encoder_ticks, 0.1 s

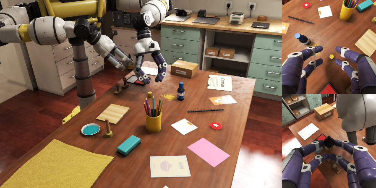R joints 89 28 -87 93 -79 51 -108, 761 77 169, 13 67 -73, 98 -18 1, 34, tips 30 -29 235, 29 31 235, -29 10 228, -29 -11 229. L joints 95 26 -97 83 -106 66 -40, 944 154 117, 47 -9 -88, -18 -98 0, 49, tips 29 38 234, 29 -37 235, -29 -37 235, -29 38 234. Torso joints 542. Camera 1994 -514 739, -76 42 -50, 50 86 -3
3059,2364,1053,3109,1149,2623,814,34,30,-29,235,29,31,235,-29,10,228,-29,-11,229,3132,2349,939,2988,840,2802,1597,49,29,38,234,29,-37,235,-29,-37,235,-29,38,234,542

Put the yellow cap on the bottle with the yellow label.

3031,2365,1098,3070,1248,2705,627,19,30,-8,227,29,0,224,-29,1,224,-29,-3,225,3130,2333,938,2985,833,2807,1617,49,29,38,234,29,-38,235,-29,-38,235,-29,37,235,542
